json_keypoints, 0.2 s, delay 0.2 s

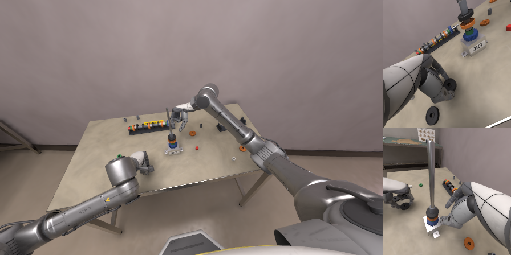R 614 -30 915, -30 30 -91, 70 71 0, 14, tips 15 30 135, 16 72 135, 7 47 80, -11 43 71. L 490 138 789, 0 -8 -100, -100 0 0, 20, tips 14 -25 134, 17 -75 135, 7 -48 75, -11 -44 66. Base. Camera 134 -14 1403, 68 -13 -72, -19 -98 0
{"right": {"points": [650.4, -66.2, 1023.9, 602.4, -42.2, 915.3, 626.1, -18.3, 915.3], "thumb": [15.1, 29.7, 134.5], "index": [16.3, 72.3, 135.2], "middle": [7.1, 47.0, 79.9], "ring": [-10.8, 43.4, 71.1]}, "left": {"points": [489.6, 148.2, 908.6, 469.7, 138.0, 789.0, 509.5, 138.1, 789.0], "thumb": [14.4, -25.4, 134.0], "index": [16.7, -75.3, 135.1], "middle": [7.1, -47.5, 74.7], "ring": [-11.1, -43.8, 66.2]}, "base": [0.0, 0.0, 0.000]}

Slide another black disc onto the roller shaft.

{"right": {"points": [623.2, -128.5, 1011.3, 581.1, -102.6, 900.5, 611.1, -83.5, 899.3], "thumb": [15.2, 28.6, 134.0], "index": [16.2, 72.8, 135.2], "middle": [7.0, 46.6, 79.6], "ring": [-10.8, 43.2, 71.2]}, "left": {"points": [520.4, 130.1, 988.0, 506.4, 122.0, 868.5, 531.4, 117.9, 868.5], "thumb": [15.4, -37.1, 131.8], "index": [17.9, -64.4, 132.7], "middle": [7.1, -47.5, 69.8], "ring": [-11.2, -45.4, 61.4]}, "base": [0.1, 0.2, 0.000]}
